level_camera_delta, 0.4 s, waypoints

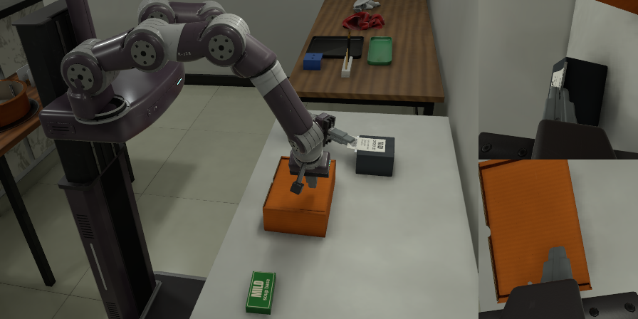R 133 731 1022, 13 88 45, 96 -1 -27, 0. L 285 785 1304, 73 12 -67, -13 99 3, 0. Base. Camera 1666, -4 53 84, 100 8 0

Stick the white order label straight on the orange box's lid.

R500500500 L494457495500500500499 B500500500
